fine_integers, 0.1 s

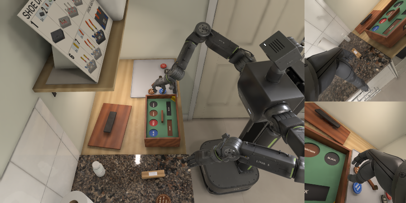R 573 -223 121, 2 1 -100, 89 -45 1, 31, tips 12 18 105, 20 61 105, 6 61 105, -9 35 54, -18 34 49. L 468 284 191, 0 0 -100, -97 25 0, 81, tips 13 10 103, 18 -89 104, 3 -90 105, -11 -90 102, -24 -88 86. Base. Camera 705 624 1088, -6 -62 -78, -99 14 -3
57301,-22278,12122,-26766,-16414,-364,3050,1238,1790,10457,2043,6121,10532,574,6079,10509,-874,3466,5405,-1840,3359,4854,46818,28407,19081,19221,-24805,-26,8060,1266,1034,10330,1775,-8902,10426,335,-8951,10525,-1056,-9013,10209,-2366,-8786,8575,0,0,0

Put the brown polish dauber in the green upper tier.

57042,-28064,10711,-27612,-15014,-198,3059,1245,1800,10458,2086,6170,10515,571,6086,10506,-876,3476,5481,-1827,3364,4895,46834,28453,19066,19230,-24812,-40,8060,1265,1032,10331,1775,-8901,10426,335,-8950,10525,-1057,-9013,10209,-2366,-8786,8575,10,-10,-2
